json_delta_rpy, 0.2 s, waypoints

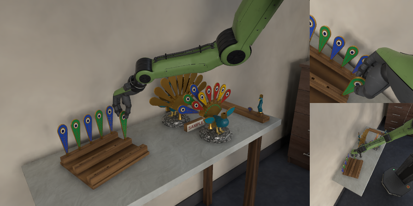R 512 -487 934, 7 -6 -100, 69 -72 9, 17, tips 15 31 124, 24 63 125, 6 63 126, -10 40 66. Base. Camera 421 391 1317, -4 -93 -37, -100 6 -6

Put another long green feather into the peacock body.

{"arm": {"position": {"x": -0.5, "y": 0.7, "z": 0.2}, "rotation": {"roll": -0.1, "pitch": 0.0, "yaw": -0.1}, "grip": 0.16, "thumb": {"thumb_x": 0.0, "thumb_y": 2.4, "thumb_z": 0.0}, "index": {"index_x": 0.0, "index_y": -1.5, "index_z": 0.0}, "middle": {"middle_x": 0.0, "middle_y": -2.5, "middle_z": -0.5}, "ring": {"ring_x": 0.0, "ring_y": -0.4, "ring_z": 0.2}}, "base": {"forward": -0.1, "left": 0.0, "turn_left": 0.0}}
